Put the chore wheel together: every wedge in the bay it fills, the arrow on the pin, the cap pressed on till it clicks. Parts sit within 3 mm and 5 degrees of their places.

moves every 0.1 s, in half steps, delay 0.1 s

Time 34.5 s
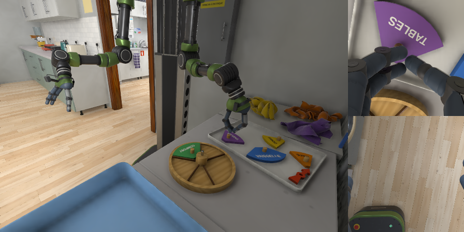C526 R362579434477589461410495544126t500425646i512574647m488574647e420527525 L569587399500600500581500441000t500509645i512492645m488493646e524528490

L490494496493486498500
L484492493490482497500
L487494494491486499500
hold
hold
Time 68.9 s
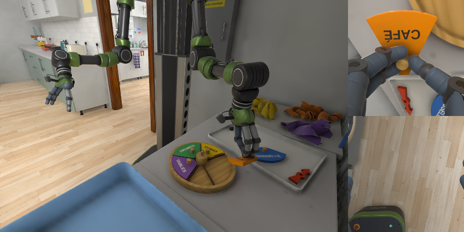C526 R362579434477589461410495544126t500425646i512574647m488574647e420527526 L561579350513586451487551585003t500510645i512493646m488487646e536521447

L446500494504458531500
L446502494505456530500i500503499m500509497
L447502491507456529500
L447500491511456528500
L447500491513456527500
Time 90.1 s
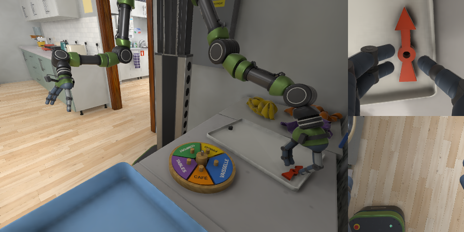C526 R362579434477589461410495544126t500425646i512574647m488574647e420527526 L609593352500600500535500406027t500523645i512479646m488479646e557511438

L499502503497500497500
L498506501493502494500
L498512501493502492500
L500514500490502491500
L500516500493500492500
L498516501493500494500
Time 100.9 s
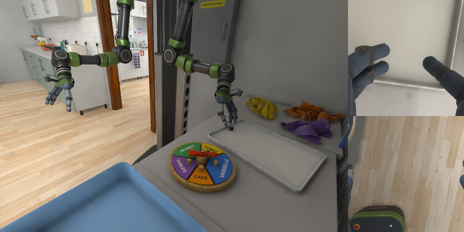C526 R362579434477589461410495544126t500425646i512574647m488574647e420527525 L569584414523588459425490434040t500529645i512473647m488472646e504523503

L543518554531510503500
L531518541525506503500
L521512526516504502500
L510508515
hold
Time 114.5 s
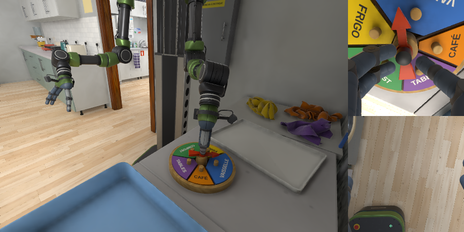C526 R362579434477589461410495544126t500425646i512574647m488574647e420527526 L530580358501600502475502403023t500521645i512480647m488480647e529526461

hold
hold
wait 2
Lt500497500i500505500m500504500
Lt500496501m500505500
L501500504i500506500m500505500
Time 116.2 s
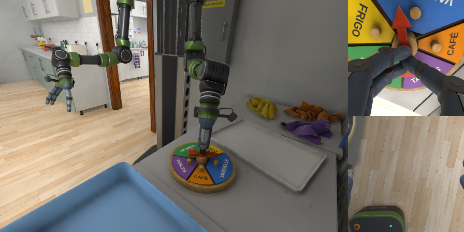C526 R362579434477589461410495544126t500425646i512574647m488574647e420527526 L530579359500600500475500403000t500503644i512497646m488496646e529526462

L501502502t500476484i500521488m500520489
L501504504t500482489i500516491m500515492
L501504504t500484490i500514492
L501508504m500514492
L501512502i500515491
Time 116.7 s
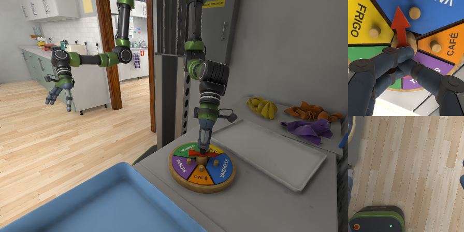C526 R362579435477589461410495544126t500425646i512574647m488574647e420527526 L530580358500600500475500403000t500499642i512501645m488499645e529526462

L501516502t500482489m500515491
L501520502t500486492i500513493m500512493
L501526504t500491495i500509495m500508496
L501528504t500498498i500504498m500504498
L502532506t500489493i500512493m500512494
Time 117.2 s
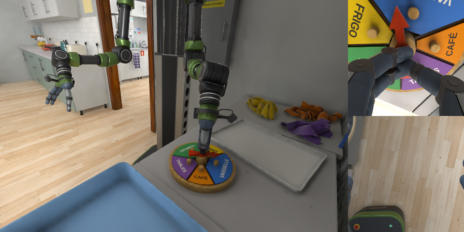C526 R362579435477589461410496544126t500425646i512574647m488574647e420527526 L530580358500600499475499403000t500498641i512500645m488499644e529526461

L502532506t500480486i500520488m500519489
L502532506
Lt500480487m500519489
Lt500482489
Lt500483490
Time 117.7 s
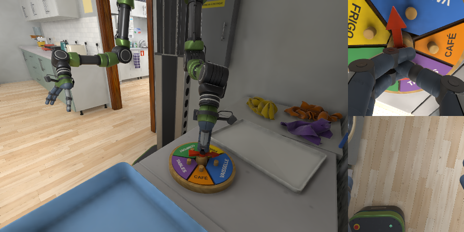C526 R362579435477589461410496544126t500425646i512574647m488574647e420527525 L529581357500600499475499403000t500495637i512502643m488501643e529526461

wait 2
Lm500517490
L503522512t500487493i500514492m500514492
L503512512t500502501i500500498m500500498
L503502514t500520507i500484503m500485503
L503492512t500526508i500480503m500480503
L503488507t500525508i500479505m500480505
L502486506t500523507
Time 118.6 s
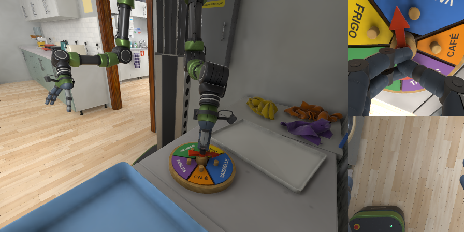C526 R362579434477589461410495544126t500425646i512574647m488574647e420527525 L530580358500600500475500403000t500504640i512495643m488495642e529526462

Li500486503m500487503
Li500495501m500496501
Li500499500m500499500
Lt500500501m500501500
L500498500i500501499
Li500501499
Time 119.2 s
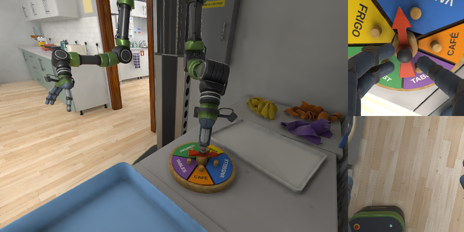C526 R362579434477589461410495544126t500425646i512574647m488574647e420527526 L530579359500600500475500403026t500522645i512479647m488479647e529526462

hold
hold
L499508503
L499518503
L499524503
L501522502
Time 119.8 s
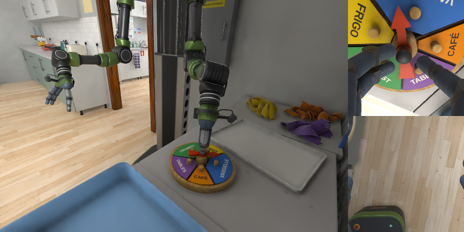C526 R362579434477589461410495544126t500425646i512574647m488574647e420527526 L530581359500600501475501403025t500522646i512480646m488480647e529526462

L501514502
hold
hold
hold
Lt500495500i500504501m500505500
Lt500494500m500506500
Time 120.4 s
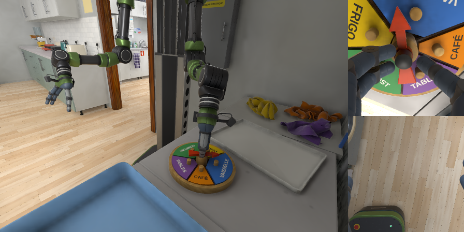C526 R362579434477589461410495544126t500425646i512574647m488574647e420527526 L530583359500600500475500403025t500522646i512480646m488480647e529526462

Lt500494500i500505500m500506500
Lt500494500i500506500m500506500
Lt500495499i500506499m500502499
Lt500497499i500503499m500503499
Lt500493497i500505497m500506497
Lt500490496i500507497m500509497
Lt500492496i500506497m500507497
Lt500493497i500506498
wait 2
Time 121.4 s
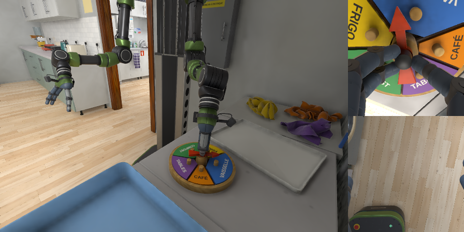C526 R362579434477589461410495544126t500425646i512574647m488574647e420527526 L530583358500600500475500403012t500514645i512485647m488486647e529526462

hold
Lt500492497i500507498m500507498
L501496502
hold
L501494502i500507497
hold
Lt500491496i500508497m500508497
hold
Lt500490496m500509497
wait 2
L501496502t500495498i500504498m500504498
Lt500500499i500501500m500499500
Lt500502500i500498500m500498500
Lt500503500i500497500m500497500
L501494502t500504500i500496500m500497500
L499494503t500508500i500493500m500492500
L500484504t500515501i500485500m500485500
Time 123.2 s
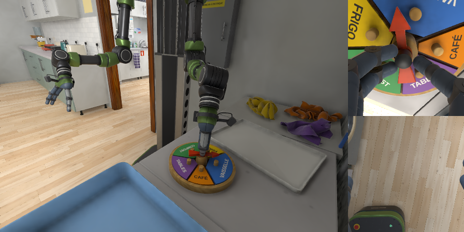C526 R362579434477589461410495544126t500425646i512574647m488574647e420527526 L530583358500600500475500403019t500518645i512481647m488482647e529526462

L500472504498500501500t500514501m500486500
L500452506491500499500t500510500
L500434511483500500500
L500414522478500500500
L500402532477500501500t500501500
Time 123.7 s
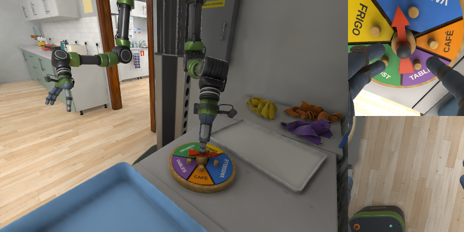C526 R362579434477589461410495544126t500425646i512574647m488574647e420527526 L529575359500600495475495403049t500533646i512467647m488468647e528527464

L500406539470500499500
L500420537463500500500
L501442530459500499500
L501458523457500500500
L501472519460500501500
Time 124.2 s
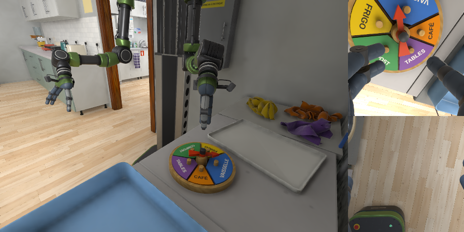C526 R362579434477589461410495544126t500425646i512574647m488574647e420527526 L529559365501596473475474407050t500534646i512467647m488467647e528528479

L501480514463500500500
L502486510470500501500
L501490508477500501500
L502494506485500500500
hold
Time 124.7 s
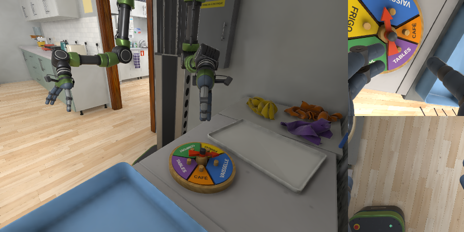C526 R362579434477589461410495544126t500425646i512574647m488574647e420527526 L529556366501588453475454415050t500534646i512467647m488467647e526528492

L501498502496500500500
hold
hold
hold
hold
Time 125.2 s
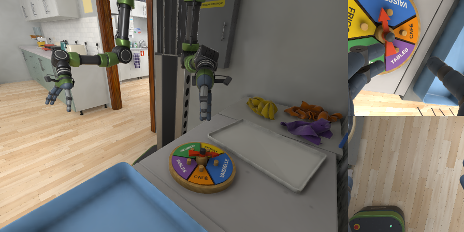C526 R362579434477589461410495544126t500425646i512574647m488574647e420527525 L529555366501587450475452416050t500534646i512467647m488467647e526528494

hold
hold
hold
hold
hold
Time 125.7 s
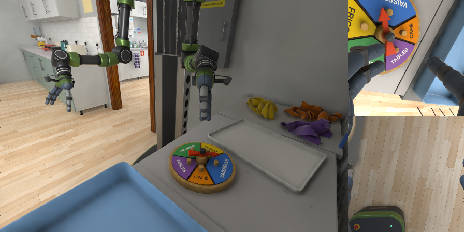C526 R362579434477589461410495544126t500425646i512574647m488574647e420527526 L529555366501587450475452416050t500534646i512467647m488467647e526528494

done
